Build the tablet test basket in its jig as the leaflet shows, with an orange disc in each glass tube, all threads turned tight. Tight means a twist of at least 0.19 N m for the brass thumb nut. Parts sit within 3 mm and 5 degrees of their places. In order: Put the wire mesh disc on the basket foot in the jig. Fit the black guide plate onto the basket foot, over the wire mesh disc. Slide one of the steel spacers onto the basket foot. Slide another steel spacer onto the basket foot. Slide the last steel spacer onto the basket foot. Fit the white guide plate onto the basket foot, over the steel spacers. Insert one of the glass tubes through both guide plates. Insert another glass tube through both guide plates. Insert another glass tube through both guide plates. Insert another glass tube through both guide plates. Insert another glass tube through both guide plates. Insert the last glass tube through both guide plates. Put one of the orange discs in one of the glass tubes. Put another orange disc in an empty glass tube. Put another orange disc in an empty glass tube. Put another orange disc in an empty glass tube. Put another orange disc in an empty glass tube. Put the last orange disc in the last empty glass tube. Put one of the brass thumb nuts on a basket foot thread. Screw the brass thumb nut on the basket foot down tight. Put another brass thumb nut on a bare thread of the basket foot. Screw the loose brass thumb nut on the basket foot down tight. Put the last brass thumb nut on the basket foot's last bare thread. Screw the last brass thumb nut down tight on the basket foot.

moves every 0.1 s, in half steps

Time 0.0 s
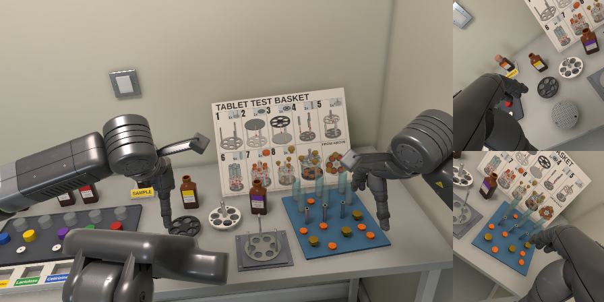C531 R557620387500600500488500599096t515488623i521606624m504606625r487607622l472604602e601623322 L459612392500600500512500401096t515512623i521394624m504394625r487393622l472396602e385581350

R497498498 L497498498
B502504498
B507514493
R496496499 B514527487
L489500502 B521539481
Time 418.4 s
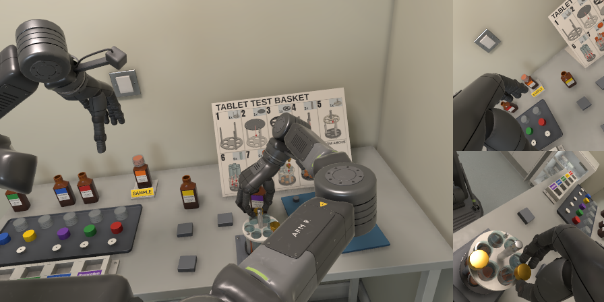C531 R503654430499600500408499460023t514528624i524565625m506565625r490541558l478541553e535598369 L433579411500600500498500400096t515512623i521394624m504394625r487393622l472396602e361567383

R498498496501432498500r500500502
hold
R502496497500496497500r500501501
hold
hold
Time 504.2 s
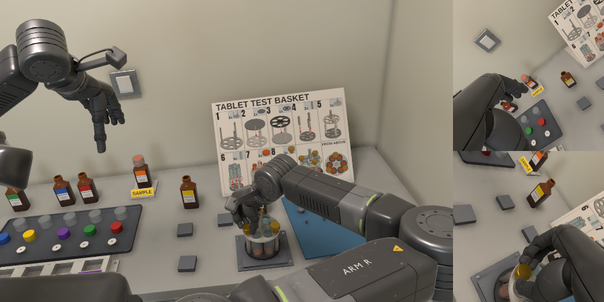C531 R496653415500600500443500582018t514530625i523563625m506563625r490541559l479540554e559598336 L433579411500600500498500400096t515512623i521394624m504394625r487393622l472396602e361566383

Rt502504500i500498500r500500501
R497498498500498500500t500501500i500499500m500500501r500499500
R497498498500484500500t500499500i500501500m500501500l500499500
R497498498500456500500i500502500m500502500
R498498499500432500500t500498499i500503499m500503499
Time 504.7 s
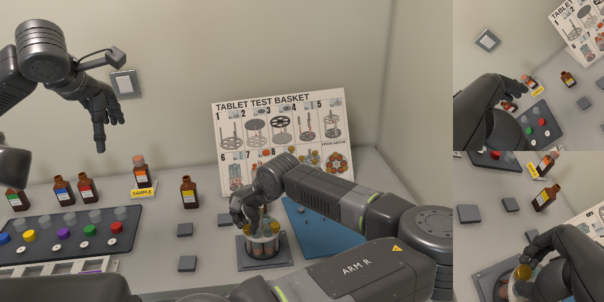C531 R496653415500600500433500574021t514528625i524564626m506564626r490540559l479539554e559598336 L433579411500600500498500400096t515512623i521394624m504394625r487393622l472396602e361566383

R500498500500416500500i500502500
R500498500501408498500m500501500e477506550
R497498498501402498500r500500502l501500502
R497496498502406501500t501500500
R497496498500436503500l500500502
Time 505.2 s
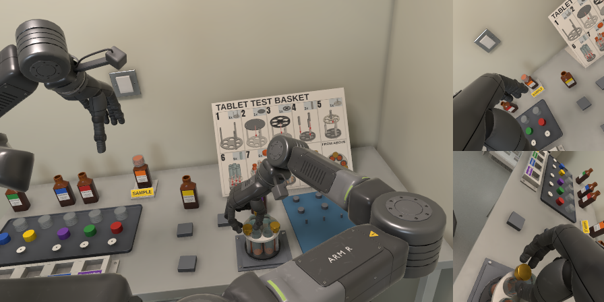C531 R496653415500600500400500504025t514527624i524566626m506566625r490540561l479539555e553600349 L433579411500600500498500400096t515512623i521394624m504394625r487393622l472396602e361566383

Rr500500502l500500502
Rt500501500
Rr500500502l500500502
R500498497501500498500r500500502l500500502
Rr500500502
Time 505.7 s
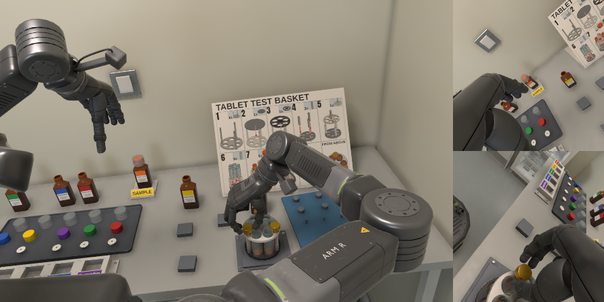C531 R496654415499600500400499492024t515527624i524566626m506566625r491540563l479539558e551601351 L433579411500600500498500400096t515512623i521394624m504394625r487393622l472396602e361566383

Rr500500502l500500502
Rt500504500i500496500m500497500
R497496498500504500500t501507499i500495499m500496499l501500500
R497496498500522500500t500500501i500498500m500499500l501500500
R498498499500556500500t501505499i500497499m500498499
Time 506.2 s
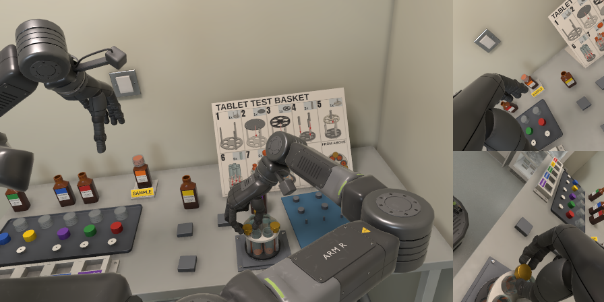C531 R496654415500600500400500497020t515529624i524563625m506563625r491540565l479539559e552601350 L433579411500600500498500400096t515512623i521394624m504394625r487393622l472396602e361566383

R500498497500582500500t502514496i499494498m500494498r499501498l500501498e534484443
R498498496500592500500t503520493i498491497m500492496r500500497l500500497
R497496498500592500500t502515496i499492498m500494498
R497496498500586500500t503516495i499491497m500492497r500500497l501500497
R497496498500580500500r500500497
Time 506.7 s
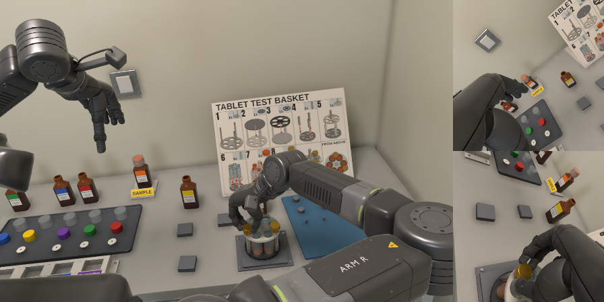C531 R496654415500600500421500561017t514531624i524563625m506563625r491540563l479539557e559597337 L433579411500600500498500400096t515512623i521394624m504394625r487393622l472396602e361566383

R496496499502554501500t503514496i498492498m500493498l501501498
Rt503513496i498493498r500500497l500500498
Rt504512497i498494499m499494498l500500498
Rt504511497i499495498m499495498r500501497l500500498
Rt504509498i499495499m500496499l500501498
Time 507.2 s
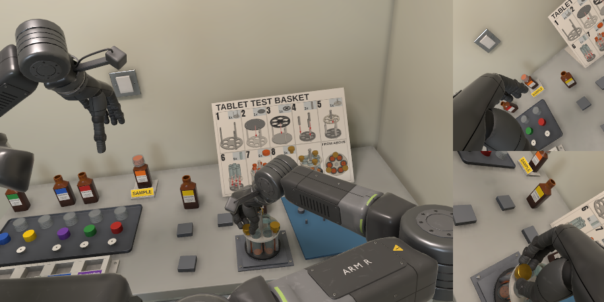C531 R496654415500600500443499582017t514530624i524562625m506562625r491540558l479540553e559597336 L433579411500600500498500400096t515512623i521394624m504394625r487393622l472396602e361566383

Rt502505499i499497499m500498499r500500499l500500499
R497496498500498500500t500501500i500499500m501500500r500499501l500500501
R497498498498482499500t499500500i500501500m500501500
R498498499498454499500t500499500i500502500m500502500
R498498499500430500500t500499500i500503500m500502500
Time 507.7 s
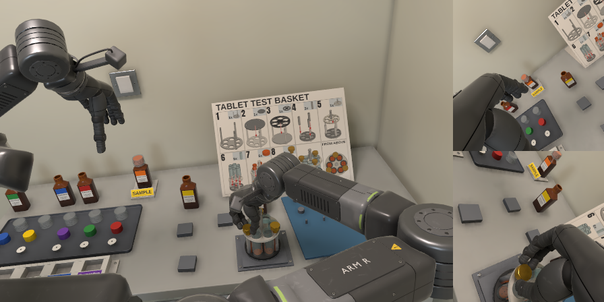C531 R496654415500600500431501573021t514528625i524564626m506564625r491540558l479540553e559597337 L433579411500600500498500400096t515512623i521394624m504394625r487393622l472396602e361566383

R498498499500416500500i500502500m500502500
R500498497500408500500t500499499e477508545
R497498498500402500500i500501500m500501500r500500501l500500501
R497496498502406501500t500500499r500500502l500500502
R497498498502440501500t501500500l500500503
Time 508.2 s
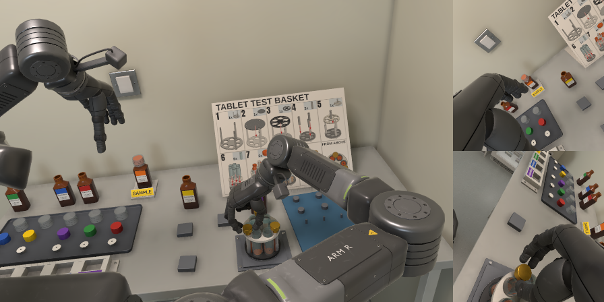C531 R496654415500600500400500502024t514527624i524566626m506566625r491540559l478540554e552600349 L433579411500600500498500400096t515512623i521394624m504394625r487393622l472396602e361566383

Rm500501500r499501504l500500503
R500496497501496498500
Rr500501503l500500502
Rr500500502
Rt500503501i500496500m500496500r500500503l501499503
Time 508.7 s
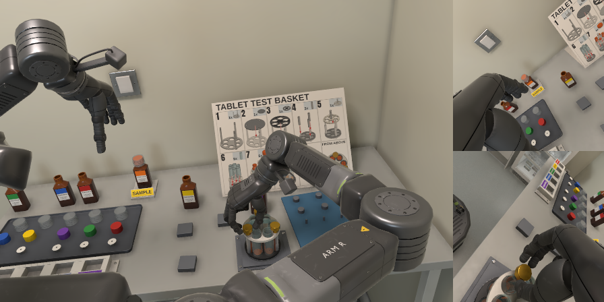C531 R496653415500600500400500492024t515527624i524566626m506567625r490541564l478540558e551601351 L433579411500600500498500400096t515512623i521394624m504394625r487393622l472396602e361566383

R498498499500504500500l501499502
R498498499500524500500t500501500i500499500m500499500e513492482
R497498498500560500500t501506498i499497499m500498499r500500499l500500499
R500498497500584500500t501513496i499494498m500495498r500500497l500500497
R498496496500594500500t501514496i499493498m500494498l501500497
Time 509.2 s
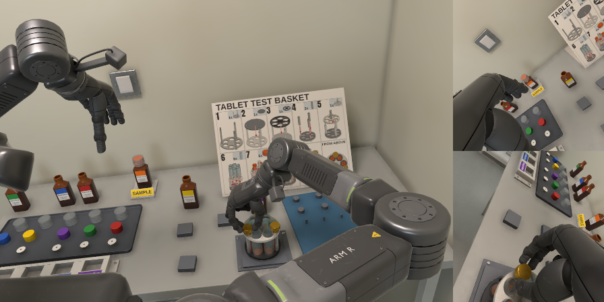C531 R496654415500600500404500526018t514530624i524563625m506563625r490540565l479539559e555599344 L433579411500600500498500400096t515512623i521394624m504394625r487393622l472396602e361566383

R497496498500590500500t503518494i499491497m499492497r500500497
R497496498502586501500t503516495i498491497r500500497l501501497e517484463
R497496498502576501500t504517495i498490497m499491497
R496494499502550501500t504516495m500492497r500500497
R496496499500522500500t504515495i499491497m500493497r500501497l500500498
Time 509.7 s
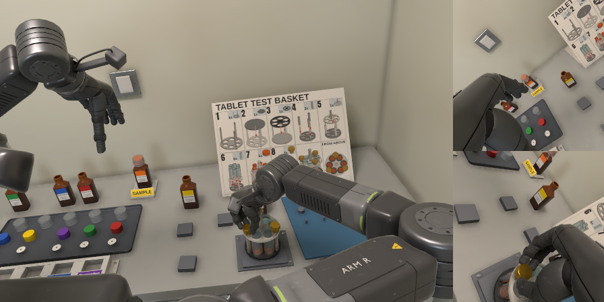C531 R496654415500600500441500581017t514531624i524562625m505562625r490540560l479540554e559596336 L433579411500600500498500400096t515512623i521394624m504394625r487393622l472396602e361567383

Rt504514496i499492498m500494498l500500498
Rt503513497i499493498m500495498r500501497l500500498
Rt503512497l500501498
R497496498t502507498i499496499m500497499r500500499l500500499
R497496498500498500500t500501500i500499500m500499500r500500501l500500501
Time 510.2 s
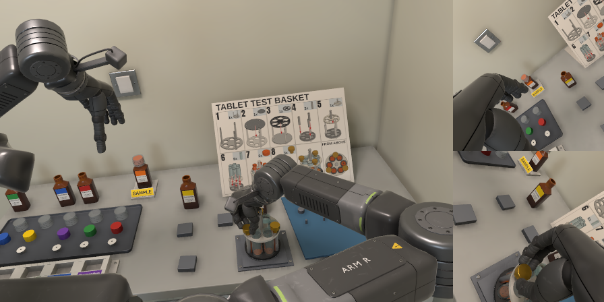C531 R496654415500600500443500582017t514530624i524562625m506562625r490541557l479540552e559596336 L433579411500600500498500400096t515512623i521394624m504394625r487393622l472396602e361567383

R498496496500482500500t500499500i500501500m500501500
R498498496500454500500t500499500i500502500m500502500
R498498499500428500500
R498498499500414500500t500499500
R498498499500408500500
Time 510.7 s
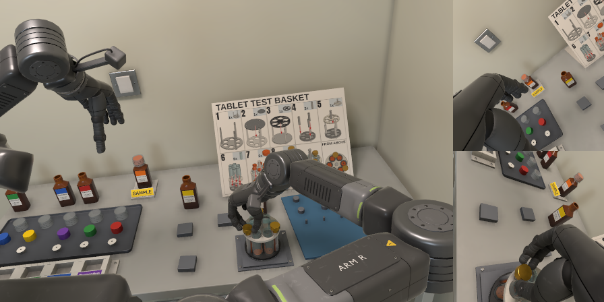C531 R496654415500600500413500550022t514528624i524564625m506564625r490541558l478540553e558598340 L433579411500600500498500400096t515512623i521394624m504394625r487393622l472396602e361567383

R498498499500402500500
R497496498500408500500t500501500
R497496498502440501500i500501500m500501500r500500501l500500501
Rr500500502
R500498497501496498500l500500501
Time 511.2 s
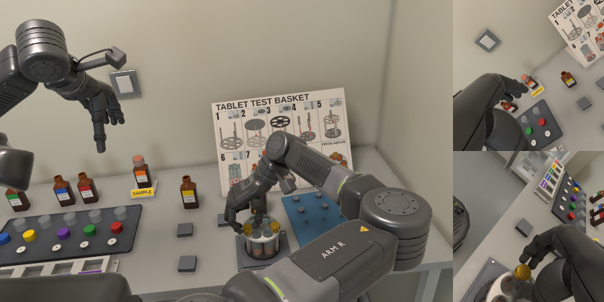C531 R496654415499600500400499492022t514528624i524565625m506565625r490541559l478540554e551601351 L432579411500600500498500400096t515512623i521394624m504394625r487393622l472396602e361566383

Rm500501500r500499501
Rl501499501
R498498499500502500500t501503500i500498500m501499500r500499506l501499506
R498498499500504500500t502511497i499494498m500495498r500500504l501499504
R497498498500524500500t503521493i498490497m500490496r499501501l500501501
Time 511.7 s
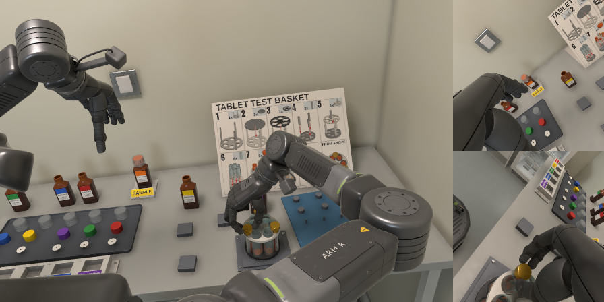C531 R496654415500600500400500493019t514530624i524564625m506564625r491540564l479539558e551601351 L433579411500600500498500400096t515512623i521394624m504394625r487393622l472396602e361566383

R497498498500558500500t503522492i498490496m500490496r500500497l500500497
R498496496500584500500t503520493i499491497m500493497r500500497l501500497
R498496496500592500500t503520493m500492497r500500497l501501498
R497496498500592500500r500500497l501501498
R497496498500586500500l500500498
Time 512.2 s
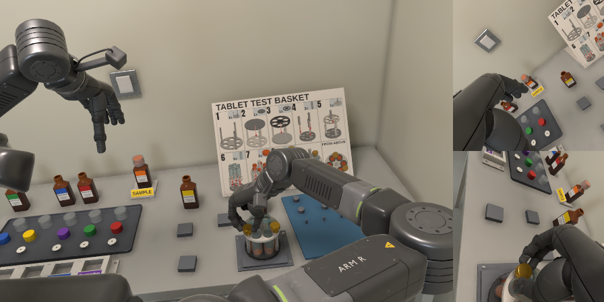C531 R496654415500600500417501556016t513532624i524563625m507563624r490540560l479540555e558599339 L433579411500600500498500400096t515512623i521394624m504394625r487393622l472396602e361566383

R497496498502578501500t504518494m499492497r500501497l500500498
R496496499503550500500e504486491
Rt504516495i498492498m499493498l500501498
Ri498493498r499501499
R497496500500500500500m500494498r499501499
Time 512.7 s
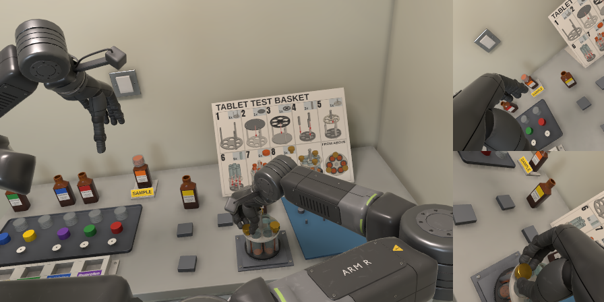C531 R496654415500600500443500582017t514531624i524563625m506562625r490541557l479541552e559597336 L433579411500600500498500400096t515512623i521394624m504394625r487393622l472396602e361567383

Rt504515496l500501499
R498496499t502508498i499496499m500497499
R498496499500496500500t499500500i501500500m499500500r501499500l500500501
R498498499498480499500t500499500i500501500m500501500l500499501
R497498498498450499500t500499500i500502500m500502500
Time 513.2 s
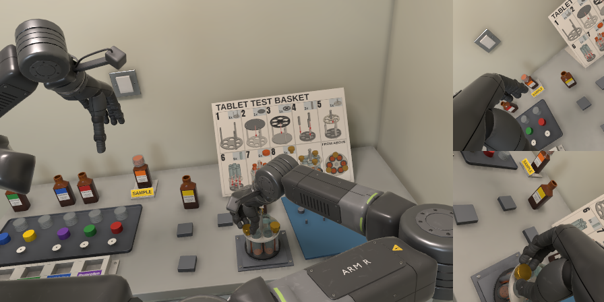C531 R496654415500600500441500581019t514529624i524564625m505563625r490541557l478541552e559597336 L433579411500600500498500400096t515512623i521394624m504394625r487393622l472396602e361567383

R497498498500428500500
R498498499500414500500m500501500
R498498499500406500500t499501499
R497498498500402500500i500499500
R497496498502410501500
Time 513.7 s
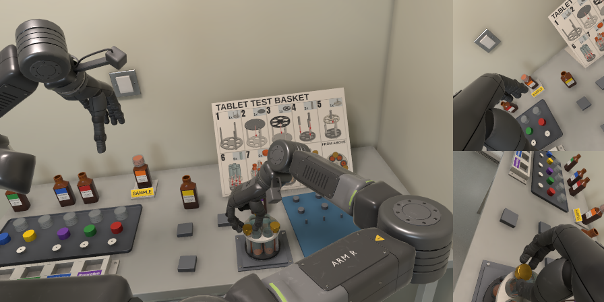C531 R496654415500600500401500517021t514528624i524565625m506565625r491541557l478541552e554600346 L433579411500600500498500400096t515512623i521394624m504394625r487393622l472396602e361567383

R497496498502444501500
Rt500501500
R500498497501496498500
hold
Rt501500500i500501500m501501500r500500502l501499502
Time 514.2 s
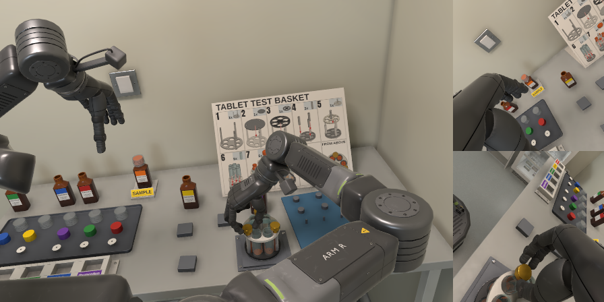C531 R496653415500600501400500492021t513528624i524564625m506565625r491541557l478541552e551601351 L433579411500600500498500400096t515512623i521394624m504394625r487393622l472396602e361567383

R498498499500502500500t502500500m501500500r499499509l501498508
R498498499500504500500t503515496i499493498m500494498r499500507l501499506
R497498498500528500500t504528490i498486496m499487495r499501502l500500502e512494479
R497498498500562500500t505536483i497482493m499483492r500500497l501500497
R498496496500586500500t505533485i498484494m500486493r500500497l501501497
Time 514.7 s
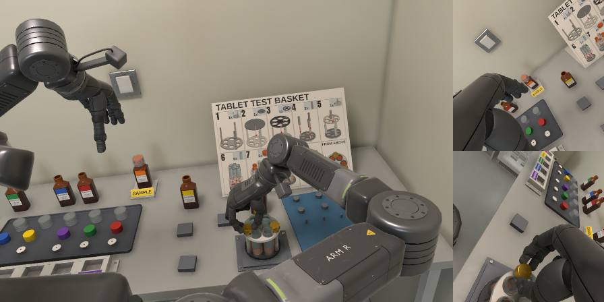C531 R496654415500600500401500512016t515532623i523563625m506562624r490541562l479539557e554600347 L433579411500600500498500400096t515512623i521394624m504394625r487393622l472396602e361566383

R498496496500594500500t504531487m500486494r500500497l501501498
R497496498500590500500t504527489i498486495m500488495r500501497l500501498e523480455
R497498498500586500500t504523492i497488497m499489496l500500498
R497498498500574500500t504519494i498491498m499491497r500501497l500500498
R496496499500546500500t504515496i498493498m500493498l500501498
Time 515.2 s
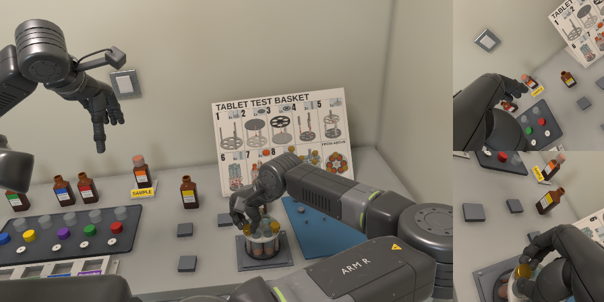C531 R496654415500600500437500577016t514531624i524563625m506562625r490541558l479540553e559597336 L432579411500600500498500400096t515512623i521394624m504394625r487393622l472396602e361567383

R497498500500518500500t503512497i499494498m500495498
Rt503509497i499496498m500497498r500501499l500501499
Rt503507498i500497499m500498499l500501499
Rm500499499
Rt501503500i500498500m500499500
R498498499500498500500t499500500i499500500r500499500l500499501
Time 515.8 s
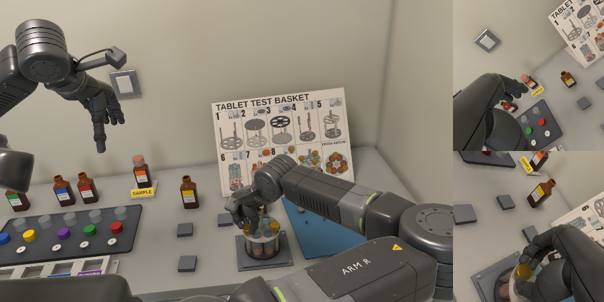C531 R496654415500600500443500582018t514530624i524563625m506563624r490543556l478542551e559597336 L433579411500600500498500400096t515512623i521394624m504394625r487393622l472396602e361567383

R498498499500476500500t500499500i500501500m500501500
R498498499500448500500t500499500i500502500m500502500
R498498499500426500500t500499500
R497498498500412500500
R497498498500404500500
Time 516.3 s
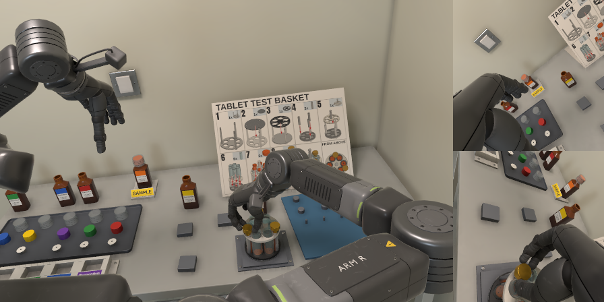C531 R496654415500600500412500547022t514528624i524565625m506565625r490542557l478541552e557598340 L433579411500600500498500400096t515512623i521394624m504394625r487393622l472396602e361567383

R497498498500402500500r500500501e467510560
R498496499502414501500m500501500r500500503l501499502
R498494499502448501500
Rr500499504l501499503
R498498496501498498500r500500502
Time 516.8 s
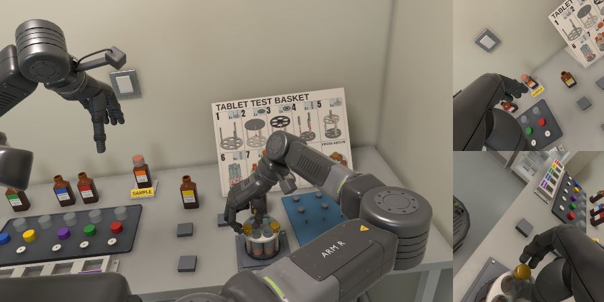C531 R496653415499600500400499492023t514528624i524565625m506566625r490541560l479540554e551600351 L432579411500600500498500400096t515512623i521394624m504394625r487393622l472396602e361566383

Rr500500502
Rt501501500i500499500r500499505l500500504
Rt501502500
R498498499500504500500t502511498i499495499m500496499r500500502l500500502
R498498499500530500500t503523493i498490497m500490497r500501498l500500498
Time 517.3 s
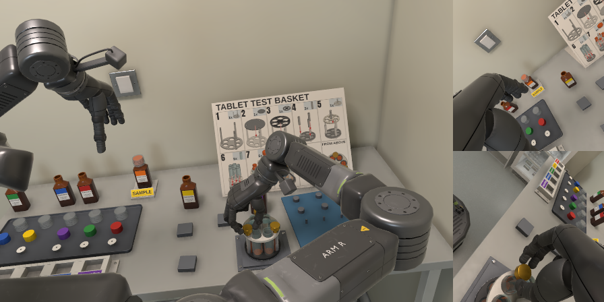C531 R496654415500600500400500493020t515529624i524564625m506565625r490540565l478539559e551600351 L433579411500600500498500400096t515512623i521394624m504394625r487393622l472396602e361566383

R500498497500566500500t503531488i498486495m500487495r500500497l501500497
R498498496500588500500t503527489r500500497e534482443
R497498498500592500500t503522492i498488496m500491496r499500497l501501498
R497498498500590500500t503515495i498491498m500493498l501501498
R497498498500586500500t504516495r500500497l500500498
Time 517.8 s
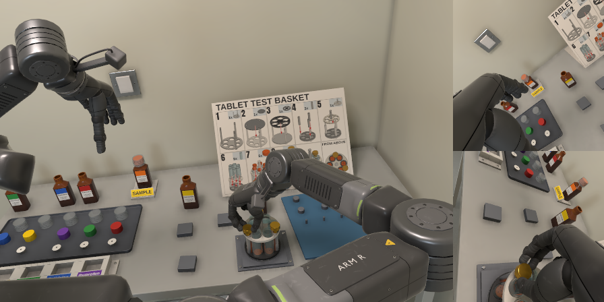C531 R496654415501600500419500558016t514532624i524563625m506563624r490541561l479540555e558597338 L433579411500600500498500400096t515512623i521394624m504394625r487393622l472396602e361567383

R496498499500572500500t504515495i499492498m499494498r500501497l500500498
R497498500500544500500t504513496i499494498m499495498l500500498
Rt504510497i499495498m500496498r500501498l500501498
R498498499t503509498m500498499r500501498
R498498499500500500500t502506499i499496499m500499500l500501499
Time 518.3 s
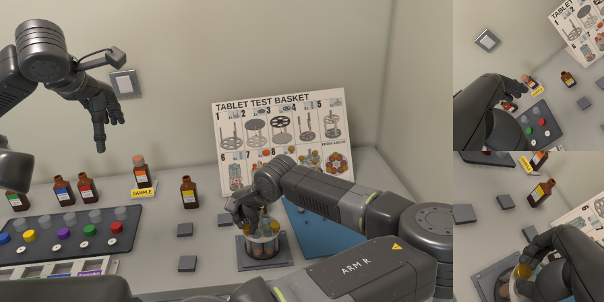C531 R496654415500600500443500582018t515530624i524563625m506563624r490542557l478541552e559596336 L433579411500600500498500400096t515512623i521394624m504394625r487393622l472396602e361567383

Rt502507498
Rt501504499i500498500
R497498498500496500500t500501500i500501500m500500499r500500501
R497498498500474500500t500499500m500501500
R498498499500444500500t500499500i500502500m500502500
R498498499500422500500
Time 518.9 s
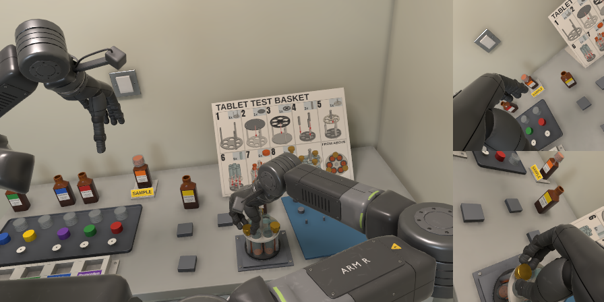C531 R496654415500600500429500570021t515529624i524565625m506564624r490542557l478541551e559597337 L433579411500600500498500400096t515512623i521394624m504394625r487393622l472396602e361567383

R498498499500410500500
R497498498500406500500
R497496498500402500500m500499500
R497496498502416501500
R497496498502452501500
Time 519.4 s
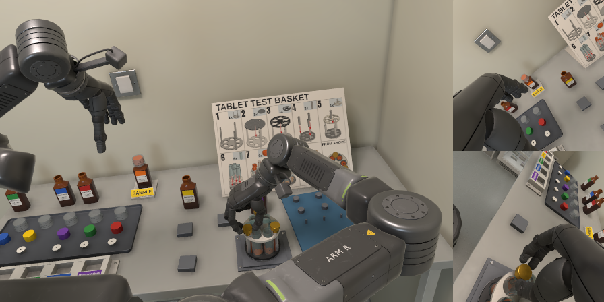C531 R496654415500600500400500499022t514528624i524565625m506564625r490542557l478541551e552601349 L433579411500600500498500400096t515512623i521394624m504394625r487393622l472396602e361567383

hold
hold
R498498499
Rt501501500i500498500m500500501r500498507l501498507
Rt501504499r500498508l501498508
